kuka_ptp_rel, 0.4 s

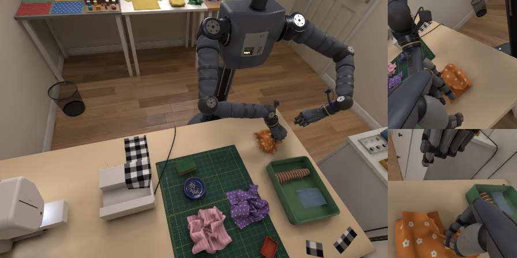R joints 56 16 -92 94 33 -50 51, 454 101 804, -8 9 -99, 74 67 0, 0, tips 15 36 125, 17 50 125, 7 45 63, -10 43 56, -22 42 51. L joints 59 60 -77 96 111 -69 -77, 431 246 872, -7 2 -100, 22 98 0, 15, tips 15 -26 125, 15 -68 125, 6 -44 74, -10 -40 66, -22 -39 59. Torso joints 729. Base. Camera 874 -573 1677, -54 23 -81, 28 96 8

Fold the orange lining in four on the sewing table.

R: PTP_REL {A1 -3.17, A2 3.08, A3 2.51, A4 3.54, A5 -3.44, A6 -0.61, A7 5.71}
L: PTP_REL {A1 -0.38, A2 -3.13, A3 0.05, A4 0.17, A5 -1.77, A6 0.62, A7 -1.70}
L: GRIP(18.2)
